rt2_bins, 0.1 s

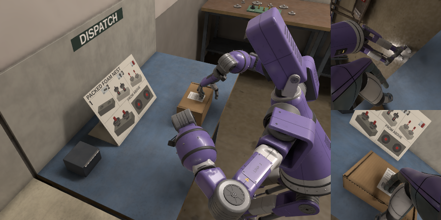R 417 -156 991, -21 -2 -98, 97 9 -21, 60, tips 15 9 125, 21 84 125, 4 84 125, -13 85 122. L 376 227 1033, 52 -37 -77, 86 23 46, 5, tips 15 -32 125, 16 -61 125, 7 -43 74, -10 -40 66. Base. Camera 140 880 1840, 34 -66 -67, -89 -46 0

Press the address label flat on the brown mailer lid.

0 127 128 139 130 129 132 96 128 128 128 128 128 128 128 128 128 128 128 128 128 128 128 128 128 128 240 128 128 128 128 128 128 128 128 128 128 128 128 128 128 128
